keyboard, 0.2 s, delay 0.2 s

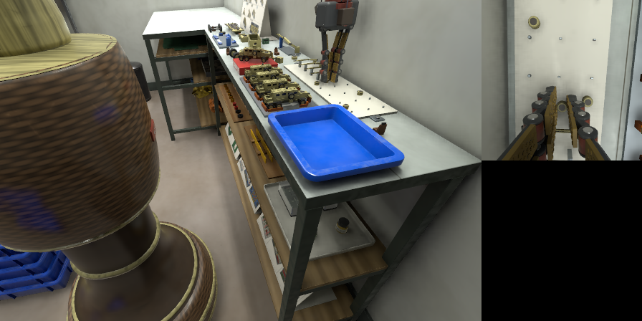R 246 243 689, 3 99 -10, -95 0 -30, 13. Base. Camera 1052, -2 62 78, 100 4 0

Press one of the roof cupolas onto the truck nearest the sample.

> a1 r11 x6
